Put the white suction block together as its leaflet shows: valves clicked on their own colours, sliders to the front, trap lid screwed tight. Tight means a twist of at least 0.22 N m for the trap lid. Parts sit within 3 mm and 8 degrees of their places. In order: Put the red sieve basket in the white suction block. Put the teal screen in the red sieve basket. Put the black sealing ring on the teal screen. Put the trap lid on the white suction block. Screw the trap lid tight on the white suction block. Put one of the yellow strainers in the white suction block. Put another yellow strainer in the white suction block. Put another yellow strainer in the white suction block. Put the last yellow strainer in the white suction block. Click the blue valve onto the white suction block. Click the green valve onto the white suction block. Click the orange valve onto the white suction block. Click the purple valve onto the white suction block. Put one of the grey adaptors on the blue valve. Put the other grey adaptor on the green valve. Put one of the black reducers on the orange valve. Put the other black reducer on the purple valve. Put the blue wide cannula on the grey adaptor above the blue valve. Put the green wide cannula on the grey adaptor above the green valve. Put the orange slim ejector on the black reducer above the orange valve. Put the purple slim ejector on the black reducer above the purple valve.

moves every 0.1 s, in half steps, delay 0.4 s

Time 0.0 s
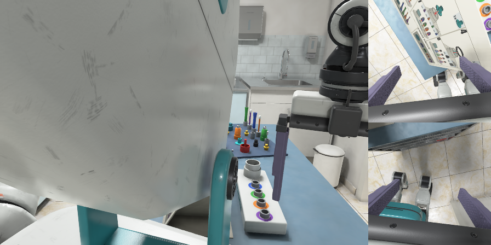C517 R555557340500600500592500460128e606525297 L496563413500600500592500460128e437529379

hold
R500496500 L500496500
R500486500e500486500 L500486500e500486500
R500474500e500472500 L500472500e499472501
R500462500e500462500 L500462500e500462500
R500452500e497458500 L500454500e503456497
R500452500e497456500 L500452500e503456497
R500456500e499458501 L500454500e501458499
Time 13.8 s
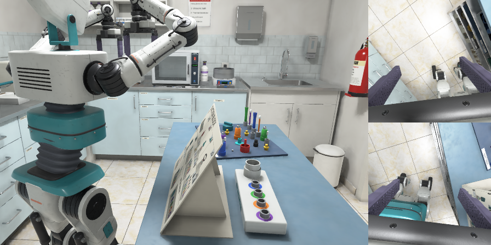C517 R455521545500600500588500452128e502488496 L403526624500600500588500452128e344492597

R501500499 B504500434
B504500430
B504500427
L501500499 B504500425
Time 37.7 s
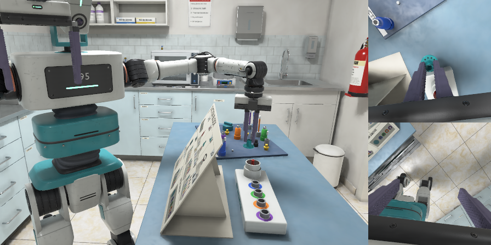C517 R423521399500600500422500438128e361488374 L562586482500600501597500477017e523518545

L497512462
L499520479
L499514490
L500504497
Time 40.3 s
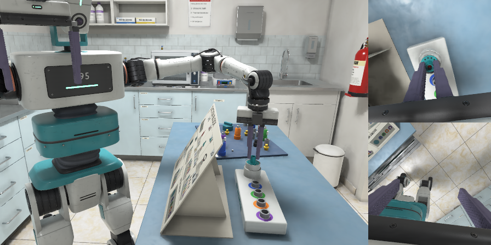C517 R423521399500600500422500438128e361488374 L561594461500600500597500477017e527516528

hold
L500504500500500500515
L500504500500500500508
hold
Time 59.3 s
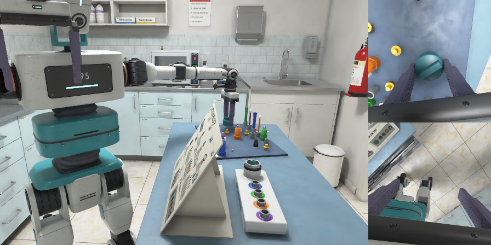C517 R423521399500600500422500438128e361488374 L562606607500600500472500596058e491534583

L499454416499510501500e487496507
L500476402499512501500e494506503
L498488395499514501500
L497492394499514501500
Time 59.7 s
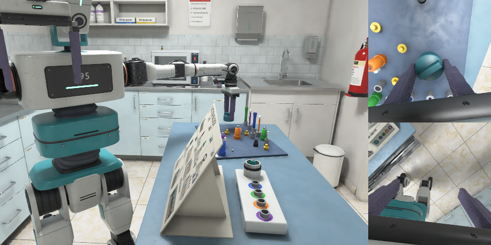C517 R423521399500600500422500438128e361488374 L562595602501600500474500597058e488530585

L499494392499514501500
L499494392499514501500e522502488
L499494392499514501500e525502485
L498494395499514501500e528500483
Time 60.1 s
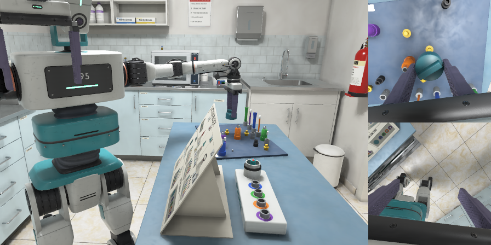C517 R423521399500600500422500438128e361488374 L562589580501600501483499599058e487530585

L498494395499514501500e536496477
L499492392499514501500e538496473
L499492392497514500500e542496469
L500492394497512500500
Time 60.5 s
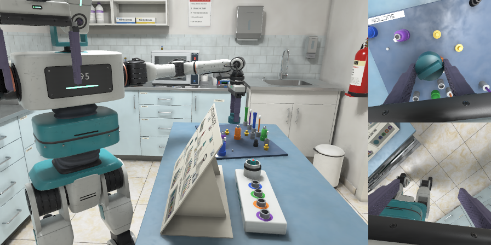C517 R423521399500600500422500438128e361488374 L562588557500600501494499600058e493530582

L498494395500512500500
L498492395500514500500
L498492395500514500500
L498494395497514500500
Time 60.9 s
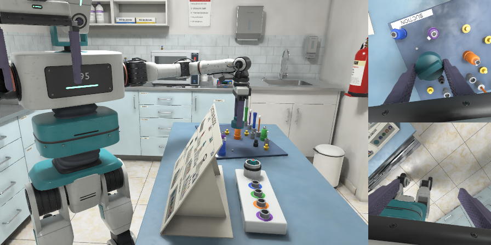C517 R423521399500600500422500438128e361488374 L561587534500600500504500600058e502529575

L498494395497514500500
L500492394500514500500
L499492392500514500500
L497494394499514499500e536486424
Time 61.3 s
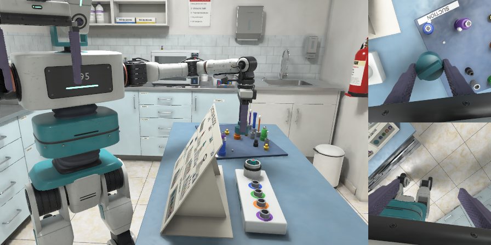C517 R423521399500600500422500438128e361488374 L561585510500600501514499599058e513527564

L498494395499512499500
L500496400499512499500
L499506414500512500500
L500512432499510499500
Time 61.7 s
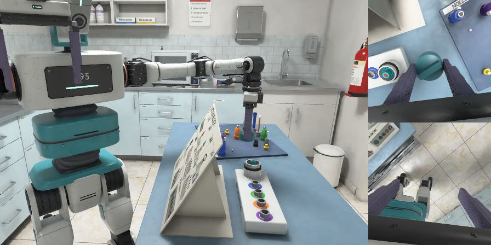C517 R423521399500600500422500438128e361488374 L561584487499600501525500597058e522525547

L499520452497506500500
L498528469497504500500
L501532483
L502532496
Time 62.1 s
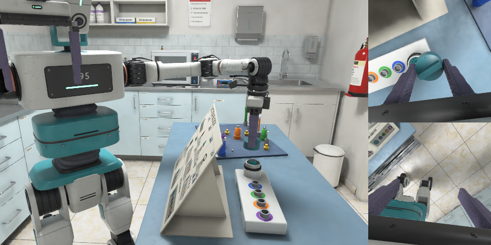C517 R423521399500600500422500438128e361488374 L561584466500600501534499594058e527524531

L500520500
hold
hold
hold
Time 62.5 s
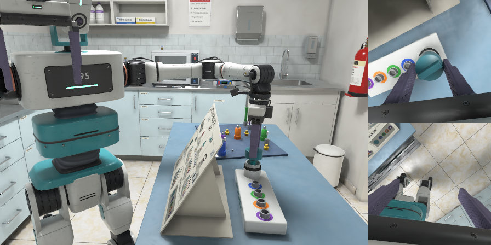C517 R423521399500600500422500438128e361488374 L561590460500600500536500593058e528526528

L501502501
L500506503
L499508501
L500506500
L500506500
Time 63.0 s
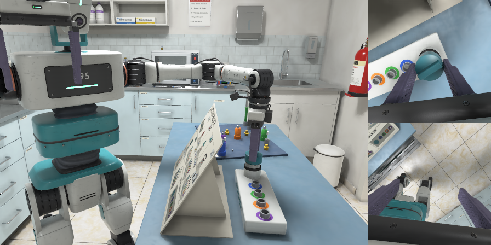C517 R423521399500600500422500438128e361488374 L561592460500600499536501593058e528526528

L500506500
L500504500
L500502500
L500502500
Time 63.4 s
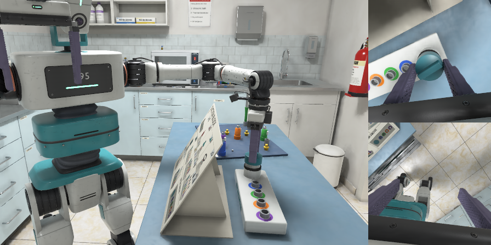C517 R423521399500600500422500438128e361488374 L561593461500600499536501593058e528526529

hold
hold
hold
L500502500
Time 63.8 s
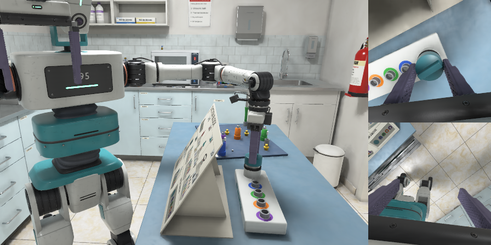C517 R423521399500600500422500438128e361488374 L561594461500600499536501593058e528527529

L500504503500508500500
L500504503501546499500
L500504503501586499500
Re500500500 L500504503500604500500e500496500
L500504503501608499500
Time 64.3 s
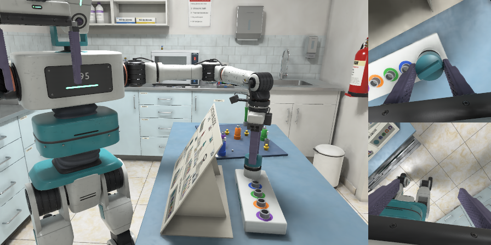C517 R422521399500600500422500438128e361488374 L561594461500600499537500593058e528527529

L500504503501608499500
L500504503501608499500
L500504503501608499500
L500504503501608499500
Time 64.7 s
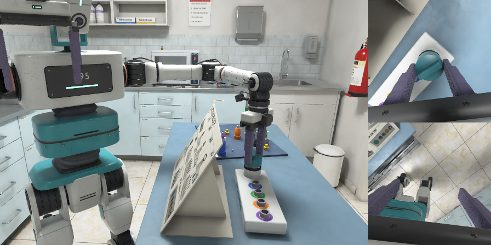C517 R422521399500600500422500438128e361488374 L561594461500600499584500554058e528526529

L501504501501610499500e500496500
L501504501501610499500
L503504503499608499500
L503504503499606499500
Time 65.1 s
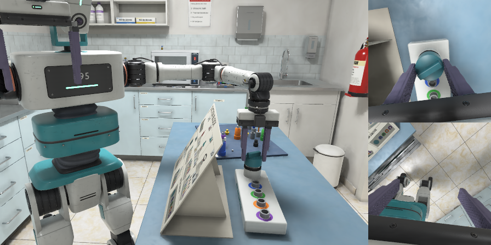C517 R423521399500600500422500438128e361488374 L561594461500600500597500476058e528527528

L501504501499608499500
L501504501499608499500
L501504501499608499500
Re499500501 L501504501499608499500e500496503
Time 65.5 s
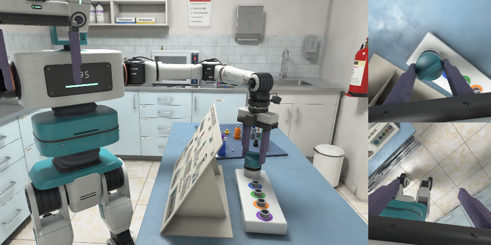C517 R422521399500600500422500438128e361488374 L560595461499600500548500412058e528527528

L501504501499608499500
L501504501500600500500
L501504501500562500500
hold
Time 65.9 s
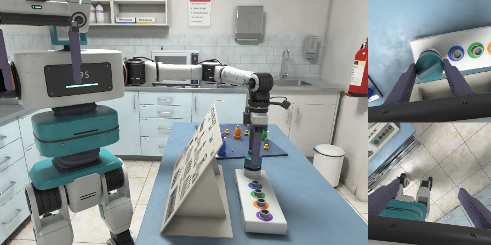C517 R422521399500600500422500438128e361488374 L560595461500600500469500405058e528527528

hold
L501504501500500500500
hold
L501504501500500500515
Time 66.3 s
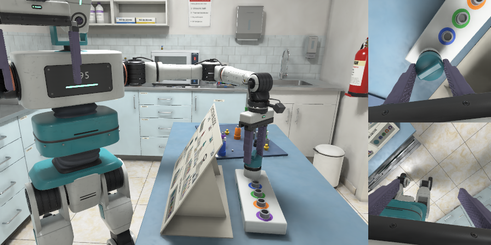C517 R422521399500600500422500438128e361488374 L560595461500600500422500438058e528527529

L501504501500500500509
hold
L501504501500498500500
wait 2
L500500497500492500500
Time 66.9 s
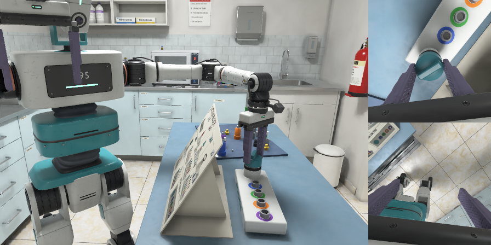C517 R422521399500600500422500438128e361488374 L561595461500600500421500439059e528527529

L500500497500454500500
L500500500500414500500
L500500500500396500500
L500500500500394500500e501496501
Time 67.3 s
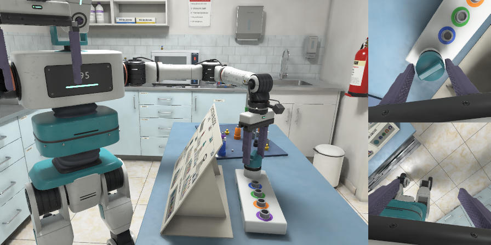C517 R423521399500600500422500438128e361488374 L561595461500600500423500436067e528527528

L500500500500392500500
L500498500500392500500
L500500500500392500500
L500500500500394500500
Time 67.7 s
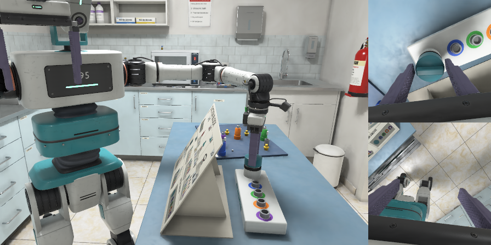C517 R423521399500600500422500438128e361488374 L561595461500600500484500401067e528527528

L500500500500394500500
L500500500499392499500e501496504
L500500500499392499500
L500500500500392500500
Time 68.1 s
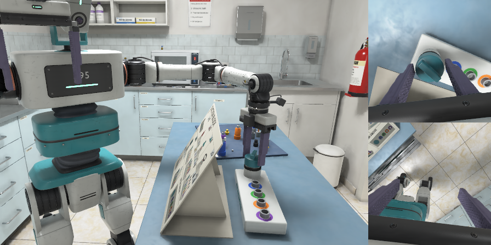C517 R423521399500600500422500438128e361488374 L561595461500600501561500421067e528527528

L500500500499392501500
L500500500500394500500
Re499500501 L500500500500394500500e500494500
L500500500500392500500
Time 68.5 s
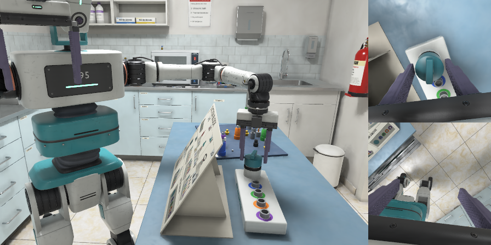C517 R423521399500600500422500438128e361488374 L561595461500600500600500491067e528527528

L500500500500392500500
L500502500500394500500
L500500500500394500500
L500500500500392500500
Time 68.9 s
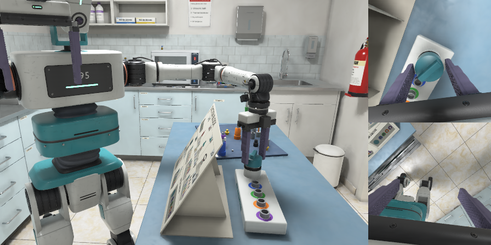C517 R423521399500600500422500438128e361488374 L561595461500600500575500566067e528526528

L500500500500392500500
Re499500501 L500500500500392500500e500494500
L500500500500392500500
L500498500500394500500
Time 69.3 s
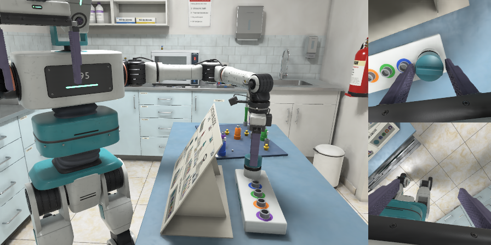C517 R423521399500600500422500438128e361488374 L561595461500600500504500600067e528527528

L500500500500394500500
L500500500500392500500
L500500500500392500500
L500500500500400500500
